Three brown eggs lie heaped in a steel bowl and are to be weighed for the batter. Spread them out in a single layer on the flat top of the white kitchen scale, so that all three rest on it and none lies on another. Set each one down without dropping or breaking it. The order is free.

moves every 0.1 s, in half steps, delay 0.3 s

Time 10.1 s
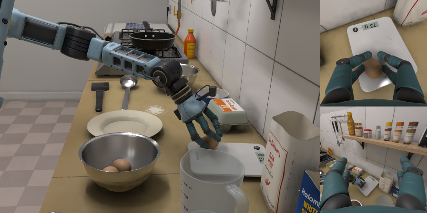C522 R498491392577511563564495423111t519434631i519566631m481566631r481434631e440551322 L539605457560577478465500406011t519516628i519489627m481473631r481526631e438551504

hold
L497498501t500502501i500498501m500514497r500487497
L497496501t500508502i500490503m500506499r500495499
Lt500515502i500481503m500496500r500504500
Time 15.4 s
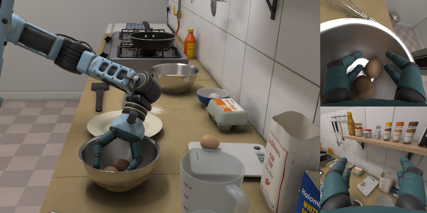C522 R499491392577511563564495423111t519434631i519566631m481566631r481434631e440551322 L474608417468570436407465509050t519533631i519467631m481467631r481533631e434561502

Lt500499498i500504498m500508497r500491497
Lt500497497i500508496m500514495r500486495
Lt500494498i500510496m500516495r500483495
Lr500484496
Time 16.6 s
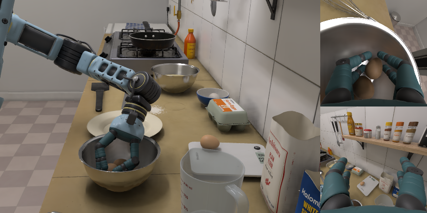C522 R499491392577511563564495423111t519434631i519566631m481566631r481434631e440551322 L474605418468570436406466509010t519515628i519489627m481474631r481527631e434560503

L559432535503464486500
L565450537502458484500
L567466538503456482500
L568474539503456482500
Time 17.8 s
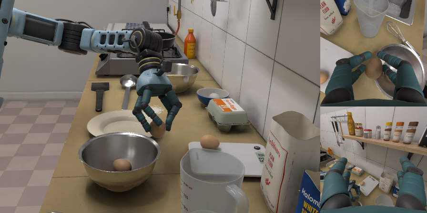C522 R499491392577511563564495423111t519434631i519566631m481566631r481434631e440551322 L504583432523574437412488454010t519515628i519489627m481474631r481527631e433550516

L571502538503456482500
L571504538503456482500
L571508538506456481500
L571510538506454481500
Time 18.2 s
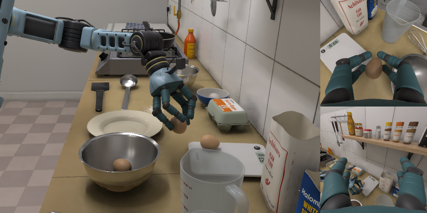C522 R499491392577511563564495423111t519434631i519566631m481566631r481434631e440551322 L519583439548571449428498430010t519515628i519489627m481474631r481527631e433548516

L572512536505454483500
L572514536505454483500
L572516536505456483500
L576522537503458482500
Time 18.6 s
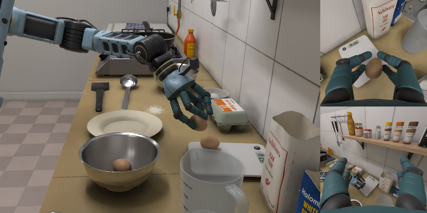C522 R499491392577511563564495423111t519434631i519566631m481566631r481434631e440551322 L532584446566566465448506415010t519515628i519489627m481474631r481527631e435548512

L582530542504462484500
L578542541503472486500
L557550530503482493500
L531550519
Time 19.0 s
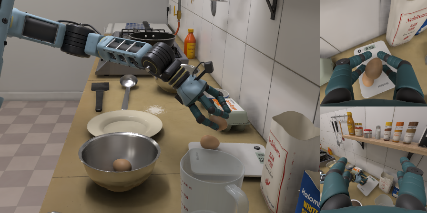C522 R499491392577511563564495423111t519434631i519566631m481566631r481434631e440551322 L545587452578560484472512405010t519515628i519489627m481474631r481527631e439551502

hold
L500516504
hold
hold
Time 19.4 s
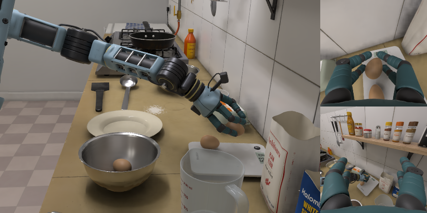C522 R499491392577511563564495423111t519434631i519566631m481566631r481434631e440551322 L555594457582557493482514403010t519515628i519489627m481474631r481527631e441551494

hold
hold
hold
hold
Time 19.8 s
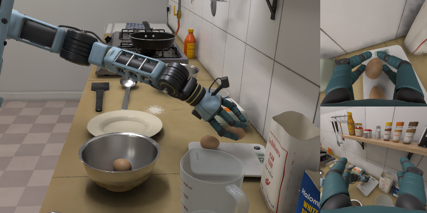C522 R499491392577511563564495423111t519434631i519566631m481566631r481434631e440551322 L555596457582557493482514403010t519515628i519489627m481474631r481527631e441552493

L496498500
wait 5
L496516500
L496532500
L496542500
L497540501
L497530501
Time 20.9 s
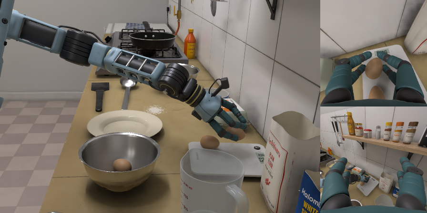C522 R499491392577511563564495423111t519434631i519566631m481566631r481434631e440551322 L555598457582557493482514403010t519515628i519489627m481474631r481527631e441553492

L496522500
hold
hold
hold
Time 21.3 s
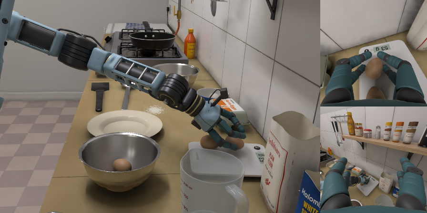C522 R499491392577511563564495423111t519434631i519566631m481566631r481434631e440551322 L556604457582557493482514403010t519515628i519489627m481474631r481527631e441554489

hold
hold
hold
Lt500502500i500498500m500513496r500486496
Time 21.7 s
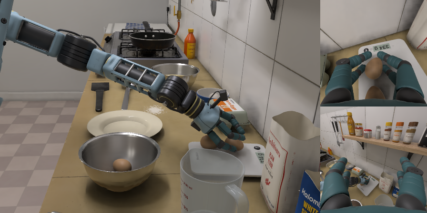C522 R498491392577511563564495423111t519434631i519566631m481566631r481434631e440551322 L555605457582557493482514403010t519515628i519489627m481474631r481527631e441555488

L497498503t500509502i500490503m500505499r500494499
Lt500516503i500481504m500495500r500503500
Lt500516502i500480503m500492500r500506500
Lm500492500r500507500
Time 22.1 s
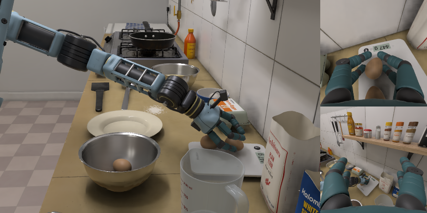C522 R498491392577511563564495423111t519434631i519566631m481566631r481434631e440551322 L555605457582557493482514403012t519516628i519488627m481474631r481527631e441555488

hold
L496496500m500498500r500502500
hold
hold
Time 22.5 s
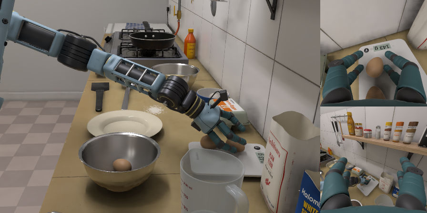C522 R499491392577511563564495423111t519434631i519566631m481566631r481434631e440551322 L555605457582557493482514403049t519533631i519468631m481467631r481533631e441555488

hold
L496482500
L494464500
L484440496500502500500
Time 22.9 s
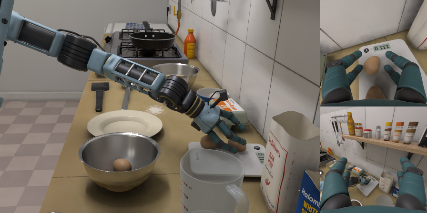C522 R499491392577511563564495423111t519434631i519566631m481566631r481434631e440551322 L555604457582557493482514403051t519533631i519467631m481466631r481534631e441555488

L471424491502504501500
L446418480507510505500
L420422468513518512500t500499500i500501500m500502500r500498500
L398434459517526516500i500501500m500501500r500499500
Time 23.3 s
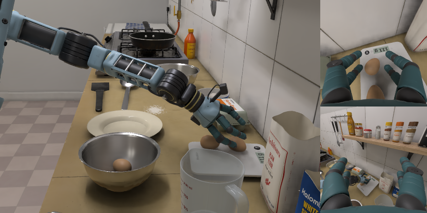C522 R499491392577511563564495423111t519434631i519566631m481566631r481434631e440551322 L554597456582557493481514403051t519533631i519467631m481466631r481534631e440553494

L388444452520530519500i500501500
L382456450520530519500i500500501
L380464449520530519500i500499500
L378472448520530521500
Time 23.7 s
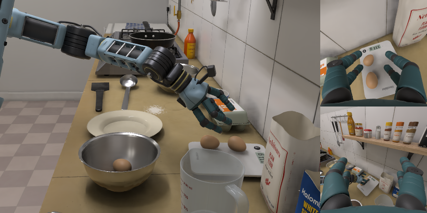C522 R498491392577511563564495423111t519434631i519566631m481566631r481434631e440551322 L539585450577563489469521407049t519533631i519467631m481467631r481533631e438549506

L378478448521530522500
L377484446521530522500
L377490446521530522500
L376494445521532522500i500501500
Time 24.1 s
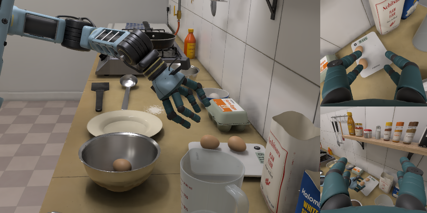C522 R499491392577511563564495423111t519434631i519566631m481566631r481434631e440551322 L519580442567572484452527417050t519533631i519466631m481467631r481533631e436545512

L377498446520530521500
L379504447518526518500
L388510452514520514500
L408522460509514510500
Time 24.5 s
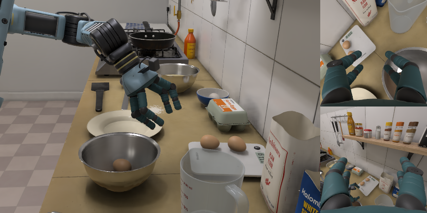C522 R499491392577511563564495423111t519434631i519566631m481566631r481434631e440551322 L499579433556581483435530430050t519533631i519467631m481467631r481533631e437542512

L433530473
L461526484
hold
hold
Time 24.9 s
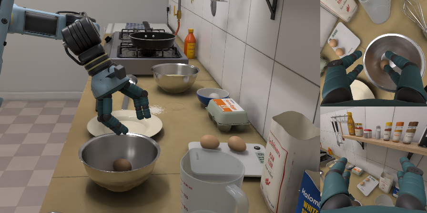C522 R498491392577511563564495423111t519434631i519566631m481566631r481434631e440551322 L484581426550585484428531438050t519533631i519467631m481467631r481533631e438542510

hold
hold
L498530504502498501500
L498562506
L497592507504496502500
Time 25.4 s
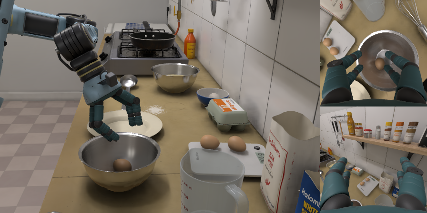C522 R499491392577511563564495423111t519434631i519566631m481566631r481434631e440551322 L481584425549586483427530439050t519533631i519467631m481467631r481533631e438544509

L497600507504496502500
L498594506
L498582504
L497564503
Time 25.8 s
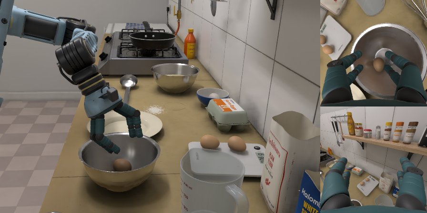C522 R499491392577511563564495423111t519434631i519566631m481566631r481434631e440551322 L481594426549586486428530438050t519533631i519467631m481467631r481533631e437547508

L497548503t500494500i500506500m500506500r500494500
Lt500488500i500512500m500512500r500488500
Lt500488500i500512500m500512500r500488500
Lt500488500i500512500m500512500r500488500
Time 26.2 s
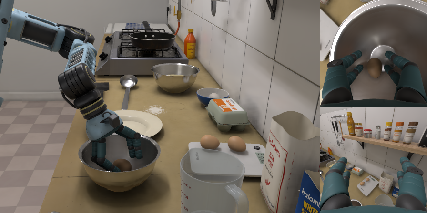C522 R499491392577511563564495423111t519434631i519566631m481566631r481434631e440551322 L481608426548587487428531438049t519532631i519467631m481467631r481533631e436553507

Lt500500499i500501499m500504499r500496499
Lt500500499i500504498m500509497r500492497
Lt500498498i500508496m500515495r500486495
Lt500495498i500510496m500516495r500484495
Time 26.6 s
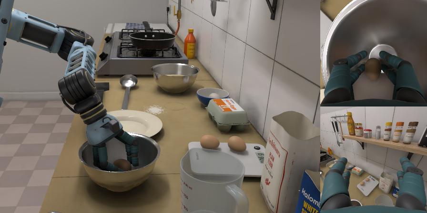C522 R498491392577511563564495423111t519434631i519566631m481566631r481434631e440551322 L481610426548587487428531438022t519518631i519480631m481473632r481526632e435554507

L497498501
Li500503499
L497490501
L497476501
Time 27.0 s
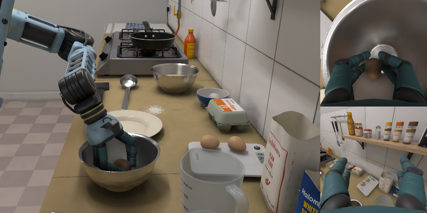C522 R499491392577511563564495423111t519434631i519566631m481566631r481434631e440551322 L481610426548587487428531438013t519517629i519487628m481474631r481525631e435554507

L500452500
L504426500e510474502
L517406500496492500500e513468501
L535400505489482500500e512470498
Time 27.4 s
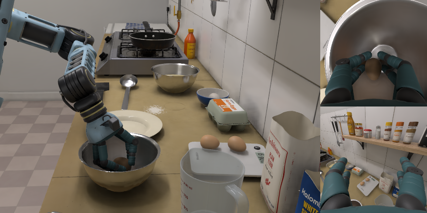C522 R499491392577511563564495423111t519434631i519566631m481566631r481434631e440551322 L481607426548587487428531438011t519516628i519489627m481474631r481525631e436553508

L556408512483470500500
L575428518478462500500
L585448524476458501500
L593466527474458500500
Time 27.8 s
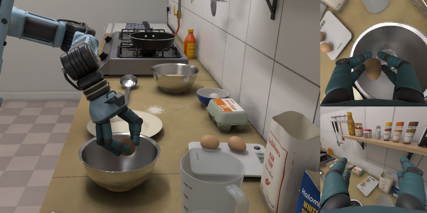C522 R498491392577511563564495423111t519434631i519566631m481566631r481434631e440551322 L486591427549586486433527431011t519515628i519489627m481474631r481525631e437548508

L596478528474458500500
L598488529474458500500
L598496529474458500500
L599504527473458498500
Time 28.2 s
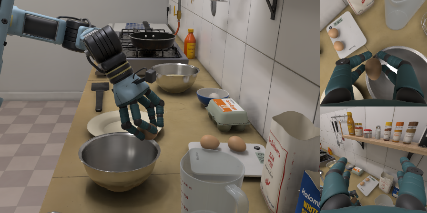C522 R499491392577511563564495423111t519434631i519566631m481566631r481434631e440551322 L499585430551585487449517416011t519515628i519489627m481474631r481525631e438546507

L599512527475456498500
L599516527475456498500
L599524527475458498500
L601534528477464497500
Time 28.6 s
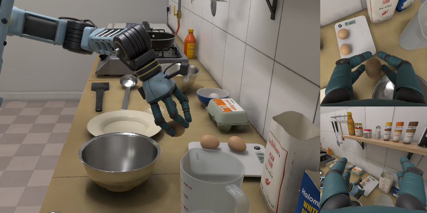C522 R499491392577511563564495423111t519434631i519566631m481566631r481434631e440551322 L519584435554583487474501403011t519515628i519489627m481474631r481525631e440547501

L589546525484472498500
L563556519490482498500
L534552512
L513536505
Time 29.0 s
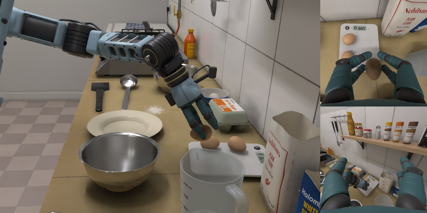C522 R499491392577511563564495423111t519434631i519566631m481566631r481434631e440551322 L534589438556582488494489401011t519515628i519489627m481474631r481525631e442547494

hold
hold
hold
hold
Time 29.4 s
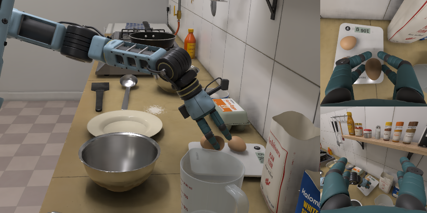C522 R499491392577511563564495423111t519434631i519566631m481566631r481434631e440551322 L541597440557582489500486401011t519515628i519489627m481474631r481525631e443548486

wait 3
L497500503
L497516503
L497532503
L496540500
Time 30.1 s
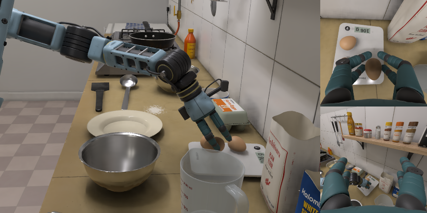C522 R499491392577511563564495423111t519434631i519566631m481566631r481434631e440551322 L541597440557581489500486401011t519515628i519489627m481474631r481525631e443548486

L497538501
L497530501
L497522503
L495512502
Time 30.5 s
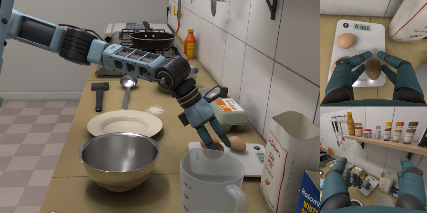C522 R499491392577511563564495423111t519434631i519566631m481566631r481434631e440551322 L541602440557581489500486401011t519515628i519489627m481474631r481525631e443550485

hold
hold
hold
hold
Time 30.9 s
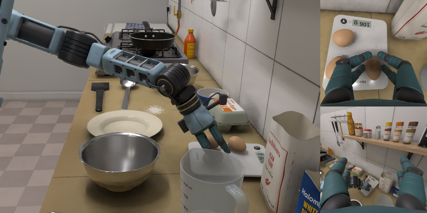C522 R499491392577511563564495423111t519434631i519566631m481566631r481434631e440551322 L541606440557581489500486401011t519515628i519489627m481474631r481525631e442551484

hold
hold
L497498501t500502500i500498501m500513496r500487496
L497496501t500509502i500489503m500504499r500496499
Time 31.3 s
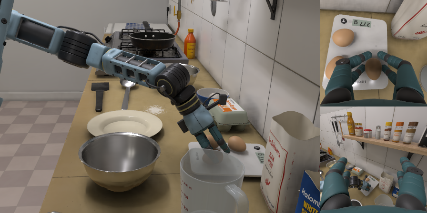C522 R499491392577511563564495423111t519434631i519566631m481566631r481434631e440551322 L540606440557581489500486401011t519515628i519489627m481474631r481525631e442551484

Lt500515503i500481504m500495500r500505500
L497492501t500515502i500481503m500493500r500508500
L497480501m500493500r500508500
L495466502r500505500
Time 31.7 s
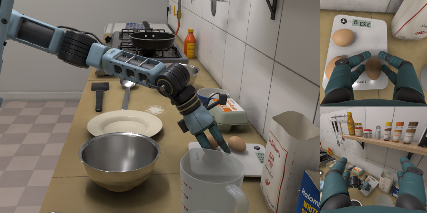C522 R499491392577511563564495423111t519434631i519566631m481566631r481434631e440551322 L540606440557581489500486401027t519523630i519480630m481473631r481526631e442551484

L488446504m500498500r500502500
L480430507
L463416511i500499500
L449408514t500506500i500493500m500494500r500506500e492488562
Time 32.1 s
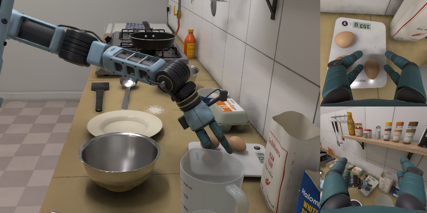C522 R499491392577511563564495423111t519434631i519566631m481566631r481434631e440551322 L540601440557581489500486401049t519533631i519468631m481467631r481533631e443550486

L437410517t500513500i500487500m500488500r500512500
L430416517
L435430517t500507500r500508500
L445446514
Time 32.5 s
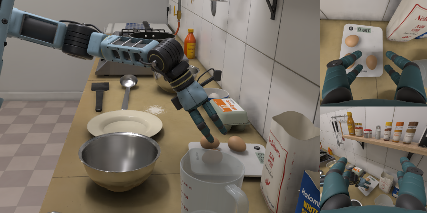C522 R499491392577511563564495423111t519434631i519566631m481566631r481434631e440551322 L533587442557581489500486401060t519539631i519462631m481462631r481538631e442548496

L463468511
L481484505
hold
hold
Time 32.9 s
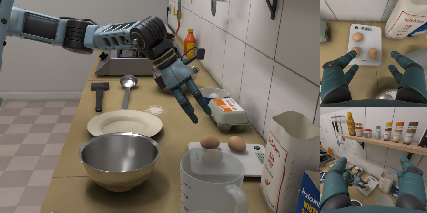C522 R498491392577511563564495423111t519434631i519566631m481566631r481434631e440551322 L524577444558581489500486401074t519545631i519455631m481455631r481545631e439546504

L497498501
hold
hold
hold
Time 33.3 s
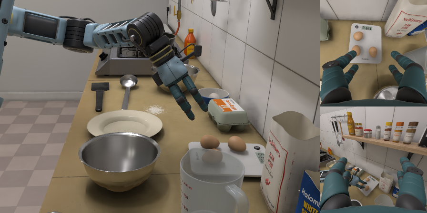C522 R499491392577511563564495423111t519434631i519566631m481566631r481434631e440551322 L523577444557581489500486401074t519545631i519455631m481455631r481545631e439546505

hold
hold
hold
hold
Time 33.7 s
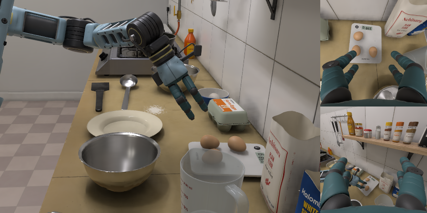C522 R499491392577511563564495423111t519434631i519566631m481566631r481434631e440551322 L523576444557581489500486401074t519545631i519455631m481455631r481545631e439546505

hold
hold
hold
hold
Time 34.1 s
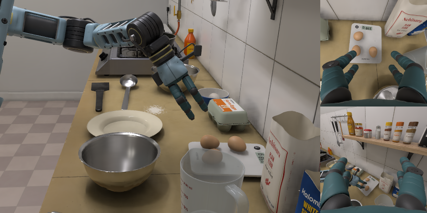C522 R499491392577511563564495423111t519434631i519566631m481566631r481434631e440551322 L523576444557581489500486401074t519545631i519455631m481455631r481545631e439546505

done
